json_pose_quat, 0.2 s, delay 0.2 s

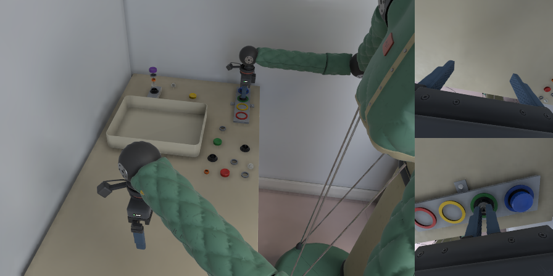R 494 -596 840, 0 0 -100, 0 -100 0, 10. L 716 368 1076, 0 0 -100, 0 -100 0, 110. Base. Camera 543 867 1803, 6 -75 -65, -99 -12 4
{"right": {"position": [0.494, -0.596, 0.840], "rotation": [0.002, -1.000, -0.001, -0.001], "gripper": 0.010}, "left": {"position": [0.716, 0.368, 1.076], "rotation": [0.000, 1.000, 0.000, -0.001], "gripper": 0.110}, "base": [0.000, 0.000, 0.000]}

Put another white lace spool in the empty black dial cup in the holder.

{"right": {"position": [0.493, -0.596, 0.836], "rotation": [0.002, -1.000, -0.001, -0.002], "gripper": 0.020}, "left": {"position": [0.716, 0.368, 1.075]}}
